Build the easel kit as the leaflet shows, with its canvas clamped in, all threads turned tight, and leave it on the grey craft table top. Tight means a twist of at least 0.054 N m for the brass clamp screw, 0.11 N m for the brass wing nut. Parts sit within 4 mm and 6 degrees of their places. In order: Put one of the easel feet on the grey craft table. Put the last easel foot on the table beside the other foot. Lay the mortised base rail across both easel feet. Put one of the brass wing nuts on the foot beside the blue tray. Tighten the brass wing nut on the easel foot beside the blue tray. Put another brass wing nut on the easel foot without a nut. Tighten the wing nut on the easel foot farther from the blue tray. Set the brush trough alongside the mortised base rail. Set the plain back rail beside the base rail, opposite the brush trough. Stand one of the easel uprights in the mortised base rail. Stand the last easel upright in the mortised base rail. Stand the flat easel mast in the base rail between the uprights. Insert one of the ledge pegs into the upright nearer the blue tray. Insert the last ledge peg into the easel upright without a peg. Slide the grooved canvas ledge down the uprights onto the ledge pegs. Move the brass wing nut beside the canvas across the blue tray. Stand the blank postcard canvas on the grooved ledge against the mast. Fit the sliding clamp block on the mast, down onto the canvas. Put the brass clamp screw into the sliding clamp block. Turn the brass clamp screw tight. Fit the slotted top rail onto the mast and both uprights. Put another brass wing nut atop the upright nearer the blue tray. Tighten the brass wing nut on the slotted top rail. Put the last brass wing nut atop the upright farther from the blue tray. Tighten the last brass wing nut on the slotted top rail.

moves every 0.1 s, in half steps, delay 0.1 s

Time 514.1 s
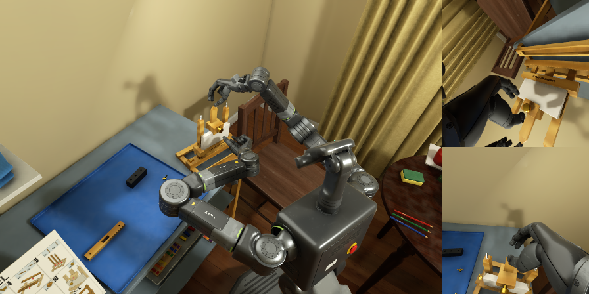C546 R504697508454587485445485582020t515529624i524564625m507564625r490540566l478539560e597714488 L522729485438500578436443449041t515481625i524426626m506425625r490460566l479461559e474707394

R502448496 L501496498
R502480496
hold
hold
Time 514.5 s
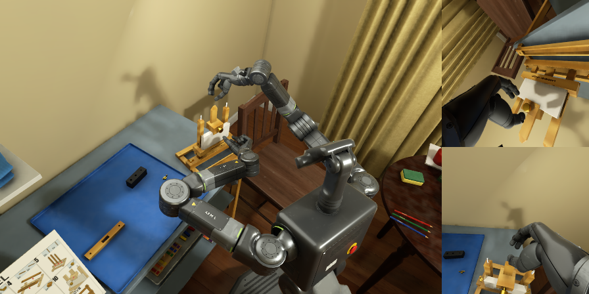C546 R504690508454587485445485582020t515529624i524564625m507564625r490540566l478539560e595708486 L522729485438500578436443449041t515481625i524426626m506425625r490460566l479461559e474707394

hold
B501503495
B506511481
B511522463
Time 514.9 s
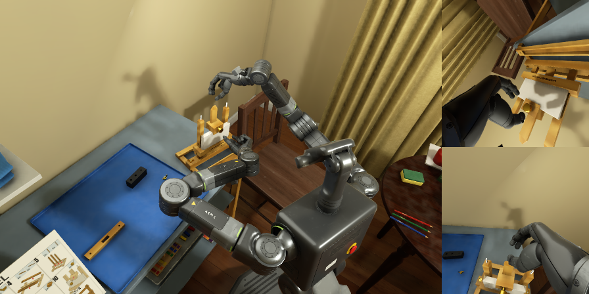C546 R505690508453587485446485582020t515529624i524564625m507564625r490540566l478539560e595708486 L522729485438500578436443449041t515481625i524426626m506425625r490460566l479461559e474707394

B515529450
B515530449
B513525458
B507514475
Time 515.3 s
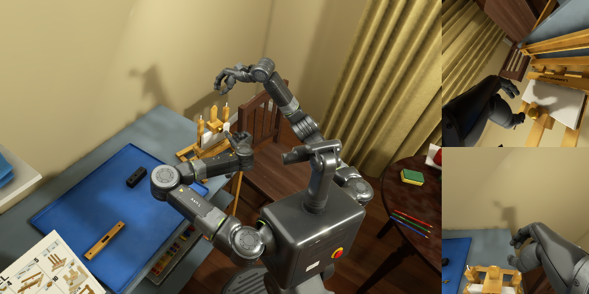C546 R510690519452587492458485589020t515529624i524564625m507564625r490540566l478539560e598708484 L525729494450500587429443459041t515481625i524426626m506425625r490460566l479461559e465707408

R511494496
hold
hold
hold
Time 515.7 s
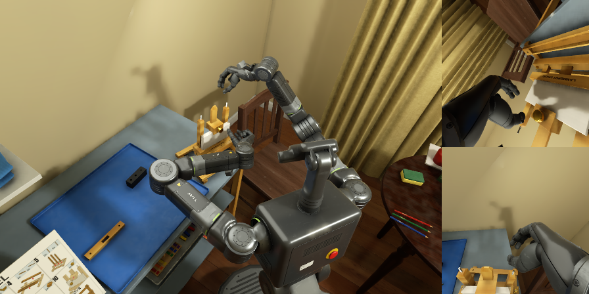C546 R514690521451587494461485591020t515529624i524564625m507564625r490540566l478539560e599708484 L527728495453500588428442461041t515481625i524426626m506425625r490460566l479461559e463707414

hold
hold
hold
hold
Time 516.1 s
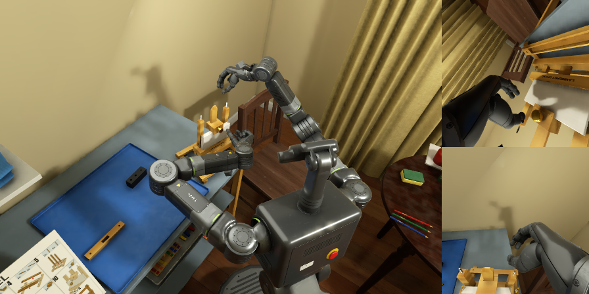C546 R512690521452587493460485591020t515529624i524564625m507564625r490540566l478539560e599708484 L526729495452500588428443461041t515481625i524426626m506425625r490460566l479461559e463707414

hold
Le501536504
Le501564506
Le501580504
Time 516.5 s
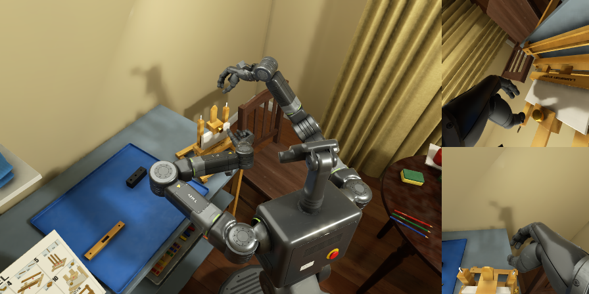C546 R513690521452587494460485591020t515529624i524564625m507564625r490540566l478539560e599708484 L527729495452500588428443461041t515481625i524426626m506425625r490460566l479461559e463709414

R500498498 Le507578504
Le511580505
Le515578505
Le520576504
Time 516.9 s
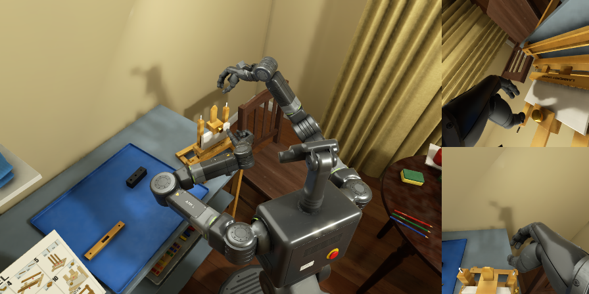C546 R513690521452587494460485591020t515529624i524564625m507564625r490540566l478539560e599708484 L526729495452500588428443461041t515481625i524426626m506425625r490460566l479461559e464725415

Le518554502
hold
hold
hold
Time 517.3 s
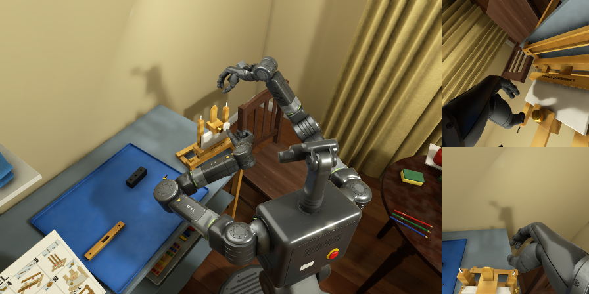C546 R513690521452587493460485591020t515529624i524564625m507564625r490540566l478539560e599708484 L526729495452500588428443461041t515481625i524426626m506425625r490460566l479461559e467736415

hold
L493486492495496493500t500497500i500503500m500503500
L483472484489492485500t500495499i500504499m500502499
L461452471482484471500t500498500i500503500m500502500
L443442461476474460500t500496500i500502500m500501500
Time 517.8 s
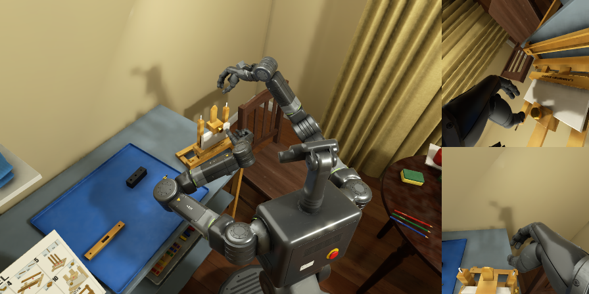C546 R513690521452587493460485591020t515529624i524564625m507564625r490540566l478539560e599708484 L525727494450505587426445461036t515479624i524428625m506427625r490460566l479461559e467734415

L425440451478464452500t500492498i499504499m500504499r500500498l500500498
L413446448482456451500t500501500i500499500m500501500r500500501l500500501
L406454444486450454500t500503500i500498500r500500501l500500501
L402464443489446457500l500500501
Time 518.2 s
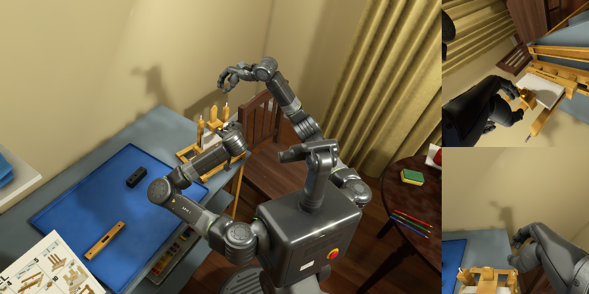C546 R513690521452587493460485591020t515529624i524564625m507564625r490540566l478539560e599708484 L510717485439534571422462451028t515473623i523431625m506430624r490460565l479461559e462728412

L401474439493442459500e465478455
L403484439496440462500e453460434
L404490436498440465500e447448415
L404498434500440465500e454460412
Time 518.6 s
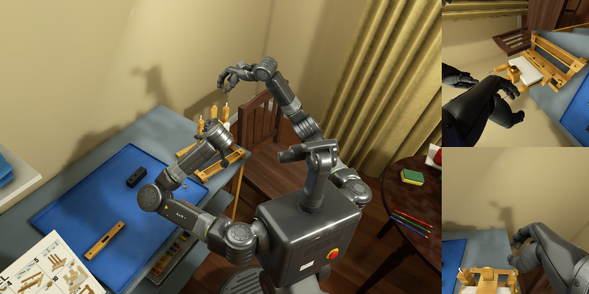C546 R513690521452587493460485591020t515529624i524564625m507564625r490540566l478539560e599708484 L490713472430557543438480425034t515478624i524429625m506429625r490460566l479461560e455723403

L407506432502440466500e461476409
L407514430502438466500e467484409
L409518429503440468500e475496410
L410524425505442470500
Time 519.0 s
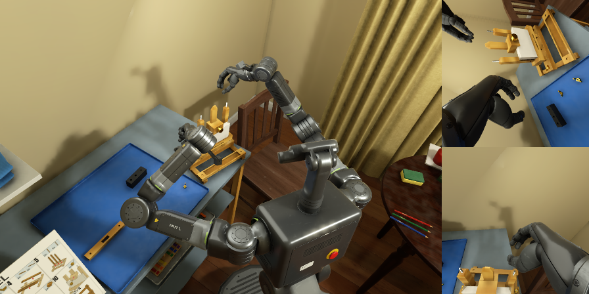C546 R513690521452587493460485591020t515529624i524564625m507564625r490540566l478539560e599708484 L470715457435574514471492405034t515478624i524428625m506429625r490460566l479461560e446717384

L415530424507444471500
L417536422508444471500
L419542423510446472500
L421546421510448472500
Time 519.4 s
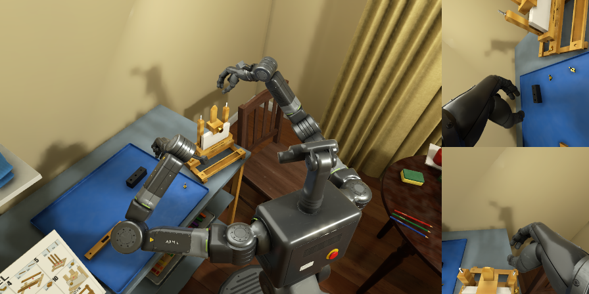C546 R513690521452587494460485591020t515529624i524564625m507564625r490540566l478539560e599708484 L453721441451587494509499400034t515478624i524428625m506429625r490460566l479461560e443719364

L425550422512452472500
L427554422514454474500
L429558423516456475500
L431562423516458475500
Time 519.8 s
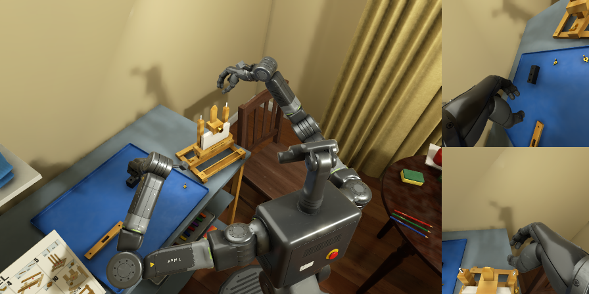C546 R513690521452587493460485591020t515529624i524564625m507564625r490540566l478539560e599708484 L438733425472595489543502410034t515478624i524428625m506429625r490460566l479461560e446717338

L431566423518460475500
L435570424520464476500
L433574424522466476500e552458430
L436574426524468477500e542476450
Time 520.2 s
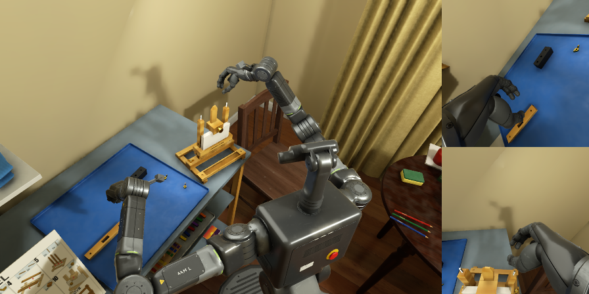C546 R513690521452587493460485591020t515529624i524564625m507564625r490540566l478539560e599708484 L424747410492600495566502425034t515478624i524428625m506429625r490460566l479461560e457705316

L439574431523472479500
L446568439523476480500
L459552454518482485500
L472536467512488490500
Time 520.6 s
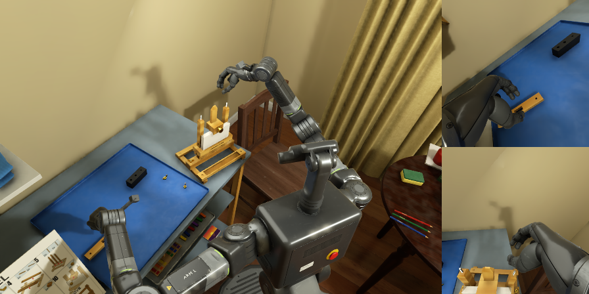C546 R513690521452587494460485591020t515529624i524564625m507564625r490540566l478539560e599708484 L412762397508599511580500440034t515478624i524428625m506429625r490460566l479461560e464701308

L489516485507494495500
hold
L502496500
hold
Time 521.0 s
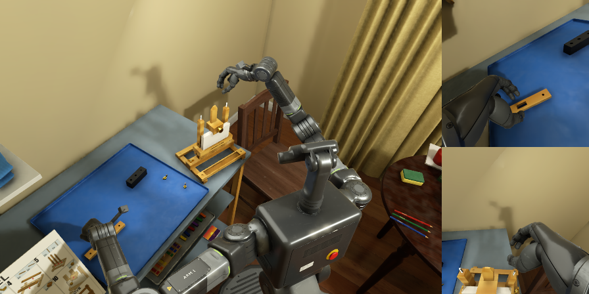C546 R513690521452587493460485591020t515529624i524564625m507564625r490540566l478539560e599708484 L408767393512598518584500445034t515478624i524428625m506429625r490460566l479461560e465701307

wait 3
L504498501
hold
L504496501
hold
hold
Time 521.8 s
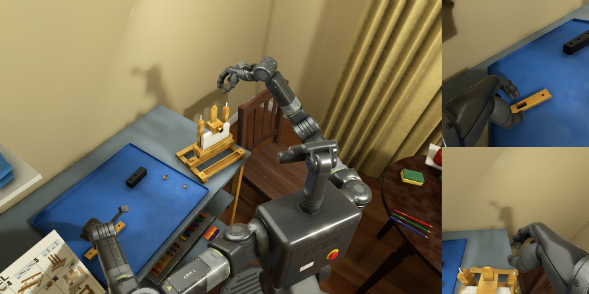C546 R513690521452587494460485591020t515529624i524564625m507564625r490540566l478539560e599708484 L408767393512598518583500445034t515478624i524428625m506429625r490460566l479461560e465701307

hold
L495524503500502502500
L490548508
L492558507500502500500
L498544502
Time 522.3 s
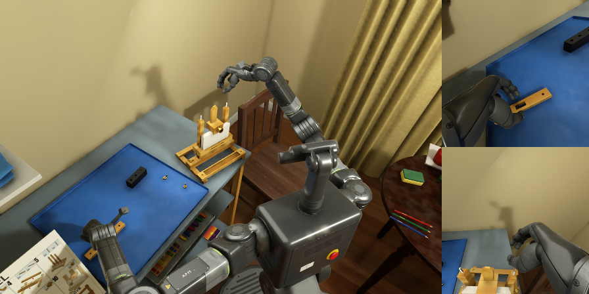C546 R513690521452587494460485591020t515529624i524564625m507564625r490540566l478539560e599708484 L407772394511598517583500444034t515478624i524428625m506429625r490460566l479461560e463702309

L502524498
hold
L502498498
hold
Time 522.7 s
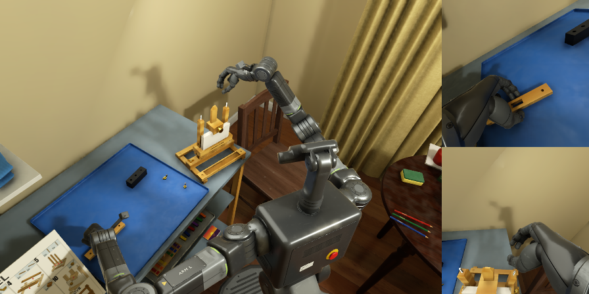C546 R513690521452587494460485591020t515529624i524564625m507564625r490540566l478539560e599708484 L407778394511598517583500444034t515478624i524428625m506429625r490460566l479461560e462703310

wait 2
Lt500498500i500502500m500502500
Lt500496500i500504500m500504500
Li500504500
Lt500496500i500504500m500504500
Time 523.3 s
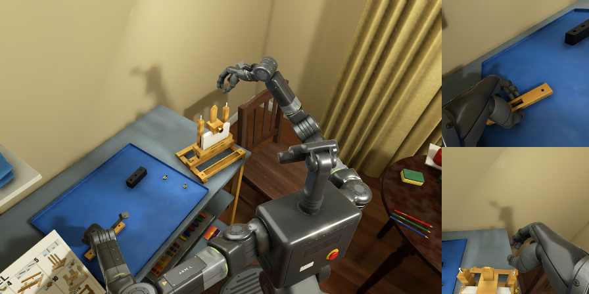C546 R513690521452587494460485591020t515529624i524564625m507564625r490540566l478539560e599708484 L407778394511598517583500444030t515476624i524430625m506431625r490460566l479461560e462703310

Li500505500m500504500
Lt500497500
Lt500501500i499500500m500499500
Lt501489497i499504498m500503498r500500498l500500499
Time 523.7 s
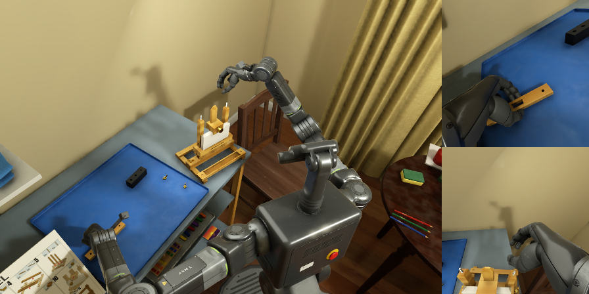C546 R513690521452587494460485591020t515529624i524564625m507564625r490540566l478539560e599708484 L407778394511598517583500444024t515474624i524435626m506435625r490460566l479461560e462703310

Lt502477493i499510497m499509497r500500497l500500497
Lt503470489i499514495m499513495r500500497l501500497
Li498514495m499513495r500500497
Li498516495m500514494r500500497l501499498
Lr500500497l501500498
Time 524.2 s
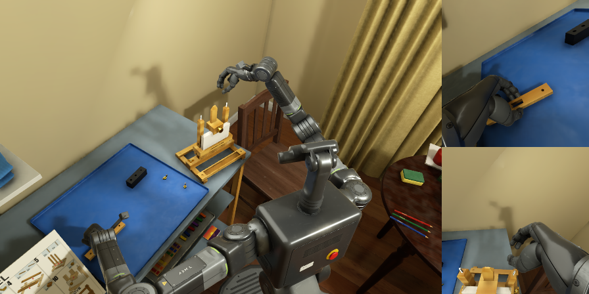C546 R513690521452587494460485591020t515529624i524564625m507564625r490540566l478539560e599708484 L407778394511598517583500444020t515470624i524435625m506435624r490460563l479461557e462703310

Lr500500497l500500498
Lt503472489r500500497l500500498
hold
R526498510 L502492500r500499498l500499498
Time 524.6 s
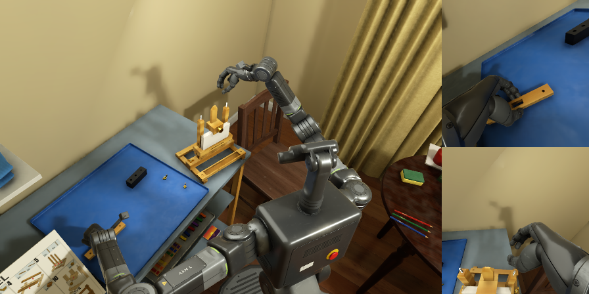C546 R513690521452587494460485591020t515529624i524564625m507564625r490540566l478539560e599708484 L407778394511598517583500444020t515471624i524436625m507435624r490460559l479460554e462703310

R569498530 L502484500
R605498546 L508466502
R618498551 L519442506500502500500r499499499l500499499
R594498539 L535426516500504500500
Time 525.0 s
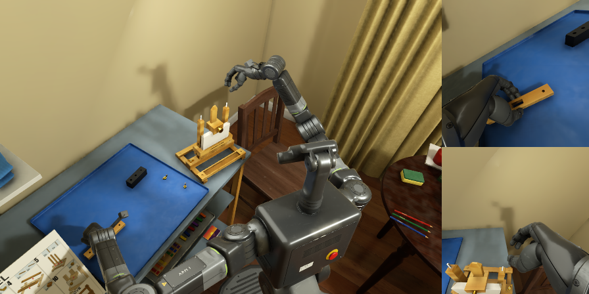C546 R524690526452587494461485591020t515529624i524564625m507564625r490540566l478539560e607710486 L407776395511598517583500444020t515471624i524436625m507435624r491459558l479459552e462703310

R549498519 L556420527500506498500
L571424540500508498500r500499499e508500492
L581428551500508498500
L585430562500508498500
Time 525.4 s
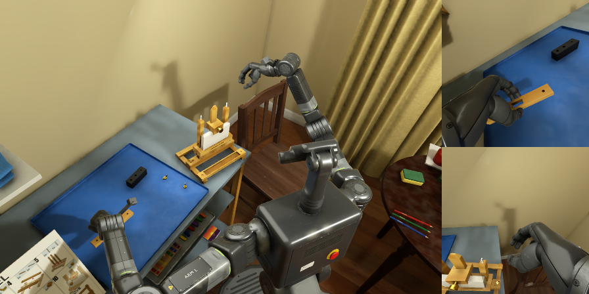C546 R536690531451587493460485591020t515529624i524564625m507564625r490540566l478539560e614712488 L417761400513598517581500441020t515471624i524436625m507435624r490458557l478459551e465701307

L586430566498508500500
L585432570498508500500
L584434572500506500500
L580436575500506500500
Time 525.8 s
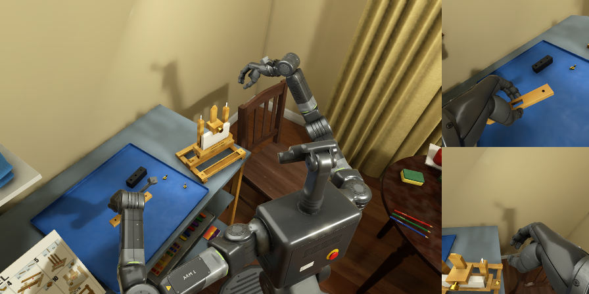C546 R535690531452587494460485591020t515529624i524564625m507564625r490540566l478539560e614712488 L433747413514598515577499437020t515471624i524436625m507435624r490458556l478459551e461703312

L577438577500506500500
L577436579500506500500
L577436579e445562648
L576438580500504500500e460546663
